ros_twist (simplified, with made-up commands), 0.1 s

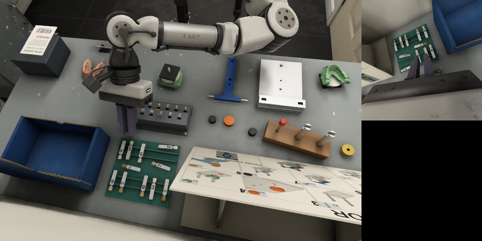R 790 -278 88, 62 -12 -77, -33 -94 -12, 12. Base. Camera 1018 -112 609, -42 -7 -90, 2 100 -9

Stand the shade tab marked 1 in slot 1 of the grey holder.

twist: {linear: {x: 0.032, y: -0.038, z: -0.129}, angular: {x: -0.23, y: 0.05, z: 0.36}}
gripper: {position: 0.012}
cmd_vel: {linear: {x: 0.000, y: 0.000}, angular: {z: 0.00}}
